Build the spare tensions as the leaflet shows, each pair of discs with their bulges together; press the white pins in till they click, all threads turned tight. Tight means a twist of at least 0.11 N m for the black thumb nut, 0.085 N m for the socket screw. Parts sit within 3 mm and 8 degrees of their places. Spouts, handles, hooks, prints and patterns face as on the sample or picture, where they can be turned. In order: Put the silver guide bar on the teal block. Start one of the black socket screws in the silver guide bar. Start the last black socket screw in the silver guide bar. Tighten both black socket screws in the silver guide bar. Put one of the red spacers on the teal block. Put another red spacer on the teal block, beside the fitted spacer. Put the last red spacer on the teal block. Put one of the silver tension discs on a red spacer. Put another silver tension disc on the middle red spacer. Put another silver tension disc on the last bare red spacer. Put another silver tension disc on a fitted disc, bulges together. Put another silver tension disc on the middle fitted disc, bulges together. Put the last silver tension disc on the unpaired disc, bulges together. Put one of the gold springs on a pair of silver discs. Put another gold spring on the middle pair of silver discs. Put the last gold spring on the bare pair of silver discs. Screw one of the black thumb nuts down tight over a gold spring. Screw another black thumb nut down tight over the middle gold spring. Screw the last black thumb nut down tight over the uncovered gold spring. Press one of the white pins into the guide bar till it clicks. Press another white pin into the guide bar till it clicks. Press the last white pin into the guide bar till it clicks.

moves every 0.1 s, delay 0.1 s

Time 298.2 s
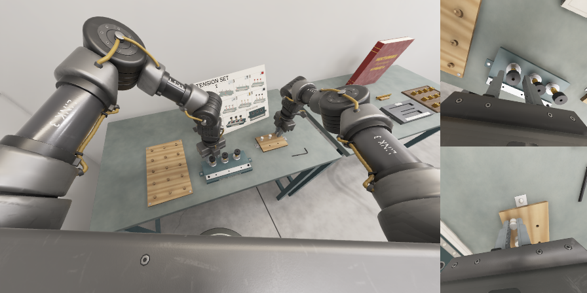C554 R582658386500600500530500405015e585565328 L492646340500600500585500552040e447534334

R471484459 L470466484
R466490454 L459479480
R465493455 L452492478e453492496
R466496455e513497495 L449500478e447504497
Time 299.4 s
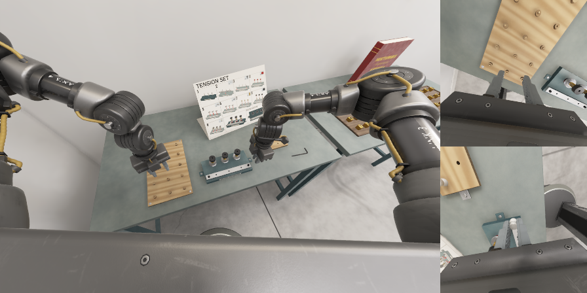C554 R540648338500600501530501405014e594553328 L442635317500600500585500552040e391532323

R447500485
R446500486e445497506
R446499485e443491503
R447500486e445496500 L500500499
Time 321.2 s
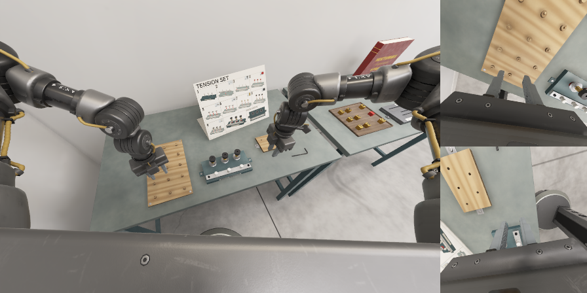C554 R558635341500600500529500404027e609540321 L440638316500600500585500552040e389536323

hold
hold
hold
hold
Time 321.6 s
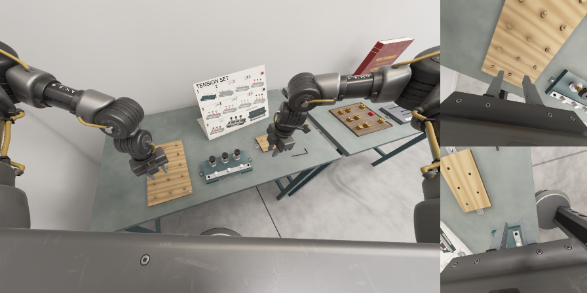C554 R558635341500600500529500404027e609540321 L440638316500600500585500552040e389536323

hold
hold
hold
hold
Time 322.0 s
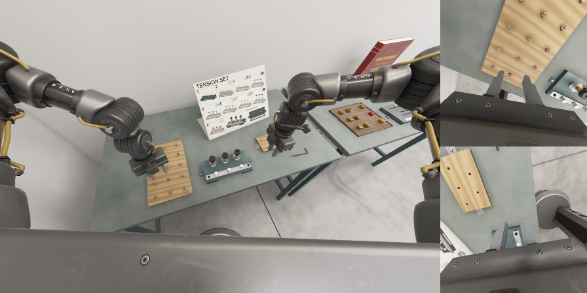C554 R558635341500600500529500404027e609540321 L440638316500600500585500552040e389536323

done
